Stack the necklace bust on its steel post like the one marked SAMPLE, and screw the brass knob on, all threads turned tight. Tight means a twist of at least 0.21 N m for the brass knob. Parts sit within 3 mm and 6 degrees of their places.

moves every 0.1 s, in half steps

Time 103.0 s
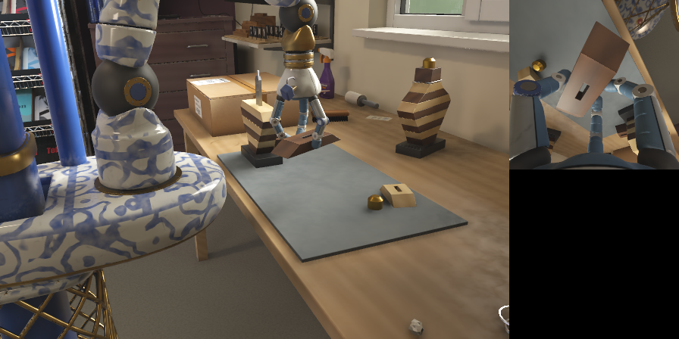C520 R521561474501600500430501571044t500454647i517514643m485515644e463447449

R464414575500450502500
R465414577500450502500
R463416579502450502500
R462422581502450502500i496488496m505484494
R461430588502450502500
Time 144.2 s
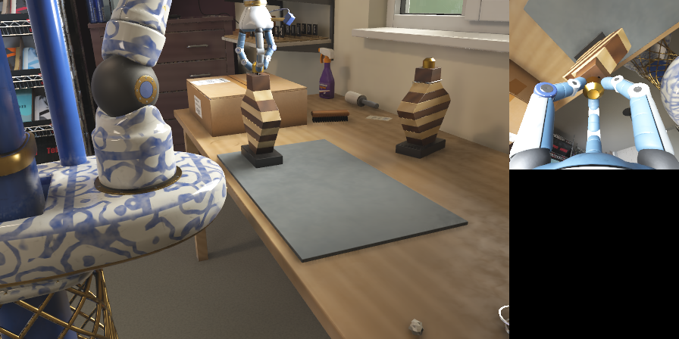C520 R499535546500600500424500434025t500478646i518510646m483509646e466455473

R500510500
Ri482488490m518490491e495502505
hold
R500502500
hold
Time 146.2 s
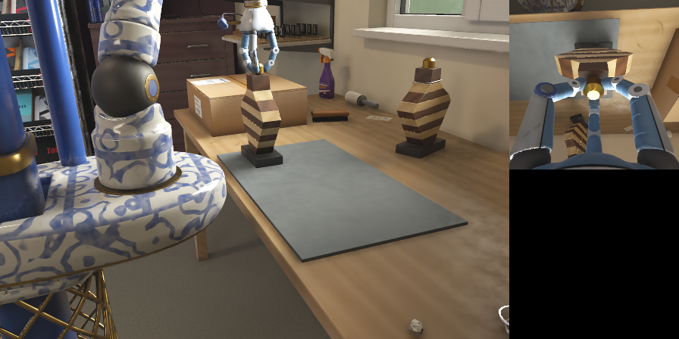C520 R499536546500600501531499595025t500479646i518510646m483510646e457456478

R502502498498614498500e480504514
R502502498500614500500
R502502498500614500500
R500502498498614498500
R500502498498614498500
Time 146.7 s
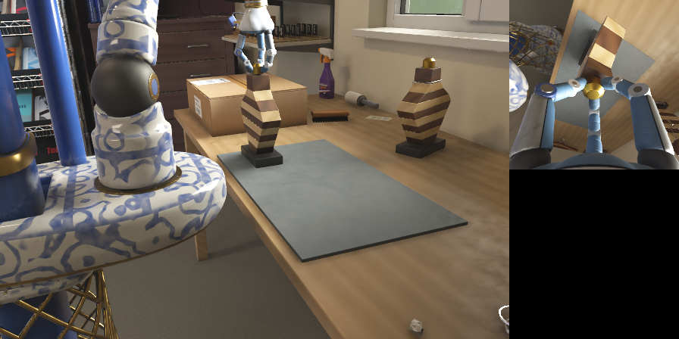C520 R499536546500600500598500521025t500479646i518510646m483510646e453457481

R500500498500614500500e478508513
R500500498500614500500
R500500498498614498500
R500500498498614498500
R500500498500612498500
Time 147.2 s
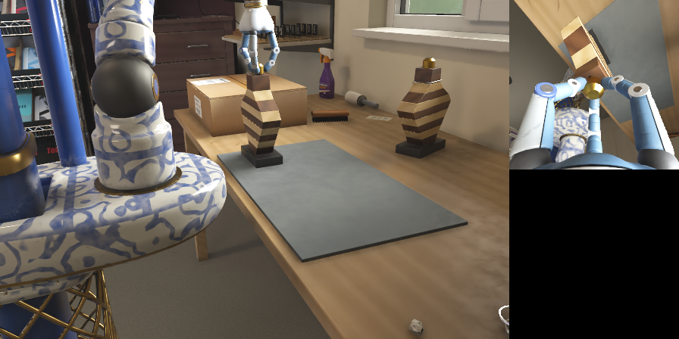C520 R499536546500600500566500425025t500478646i518510646m483510646e448459484

R500500498500612500500
R500500498500612500500
R500500500500612500500e476514521
R500500500500604498500
R500500500500566498500
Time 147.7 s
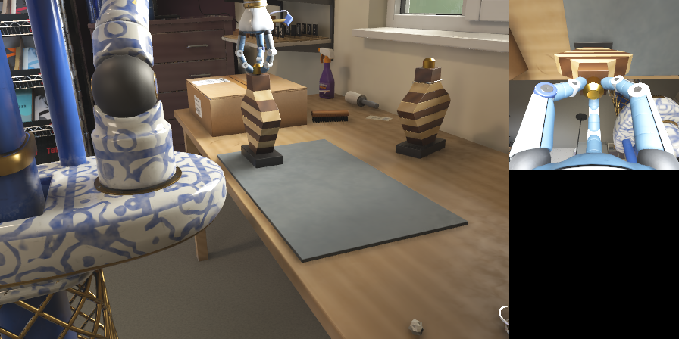C520 R498536546501600500476500403025t500479646i518510646m483510646e442462488

R502500500500524500500t500515493i482490490m518488489
hold
hold
R502500500500496500500t500508497i491495496m510494495
R502500500500492500500t500499500i500500501m501500500
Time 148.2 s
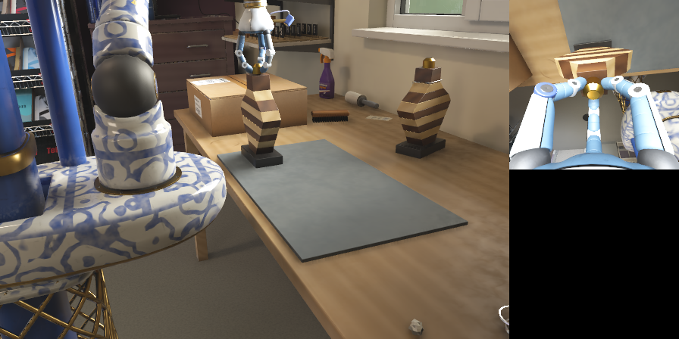C520 R499536546500600500473500404026t500478646i517511646m482510646e442462489

R502500500500484500500i501500500m500501500
R500500500500474500500t500498500i502500500m499501500
R500500500500456502500t500498500i502501500
R500500500500434502500t500497500i503501500m499501500
R500498500500410500500t500493500i506503500m493505499
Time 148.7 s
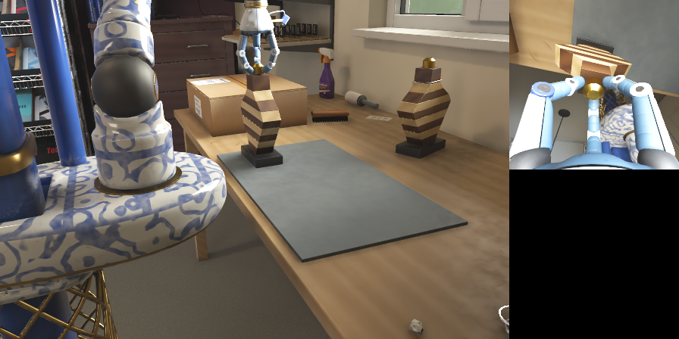C520 R499536546500600500514500401033t500474646i520512646m479511647e444461487

R500498500500392500500t500495500m492506499
R500498500500384502500i504503500m494504499
R500500500500382502500m498502500
R500500498500382500500m500500501e516492489
R500500498500382500500
